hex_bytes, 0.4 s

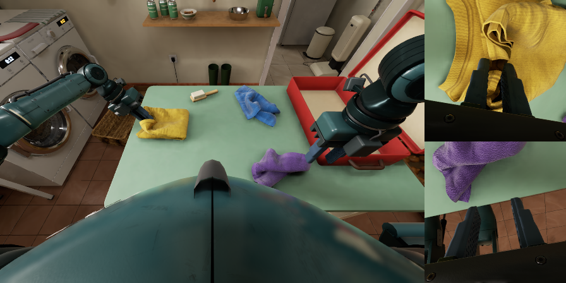R 245 313 181, -1 100 0, 100 1 -1, 37. L -250 451 428, 49 87 -1, 87 -49 -1, 16. Base. Head 0 54. Camera 494, 0 81 58, 100 0 0

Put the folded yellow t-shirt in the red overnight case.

800800800800800800AA17FF7F07E8800800800D05800800800800800
